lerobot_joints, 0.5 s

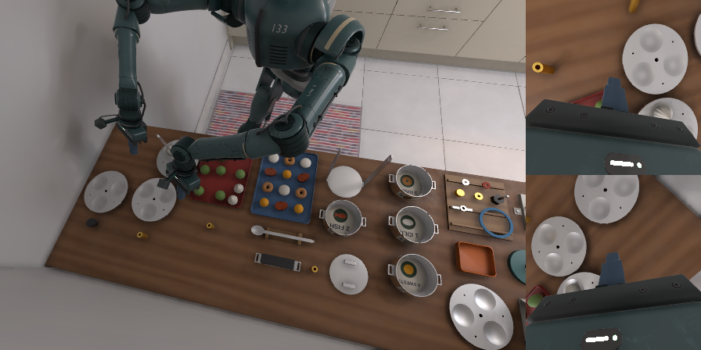R joints 103 27 -120 78 -100 51 61, 649 -174 95, 51 -1 -86, -3 -100 0, 0. L joints 95 16 -112 73 -108 57 67, 641 75 70, 50 0 -87, 0 -100 0, 0. Torso joints 343. Base. Camera 596 476 833, -24 -29 -93, -68 73 -6
{"right_j1.pos": 103.3, "right_j2.pos": 27.4, "right_j3.pos": -120.3, "right_j4.pos": 78.2, "right_j5.pos": -100.4, "right_j6.pos": 50.9, "right_j7.pos": 60.7, "right_grip.pos": 0, "left_j1.pos": 95.0, "left_j2.pos": 15.9, "left_j3.pos": -111.5, "left_j4.pos": 72.7, "left_j5.pos": -107.9, "left_j6.pos": 57.4, "left_j7.pos": 66.8, "left_grip.pos": 0, "t1.pos": 343.3, "forward.pos": 0.0, "left.pos": 0.0, "turn_left.pos": 0.0}

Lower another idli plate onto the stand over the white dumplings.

{"right_j1.pos": 96.3, "right_j2.pos": 18.9, "right_j3.pos": -118.3, "right_j4.pos": 62.0, "right_j5.pos": -96.7, "right_j6.pos": 48.1, "right_j7.pos": 52.3, "right_grip.pos": 0, "left_j1.pos": 90.8, "left_j2.pos": 5.3, "left_j3.pos": -109.5, "left_j4.pos": 50.4, "left_j5.pos": -101.7, "left_j6.pos": 55.4, "left_j7.pos": 53.9, "left_grip.pos": 0, "t1.pos": 342.3, "forward.pos": 0.1, "left.pos": 0.0, "turn_left.pos": 0.0}
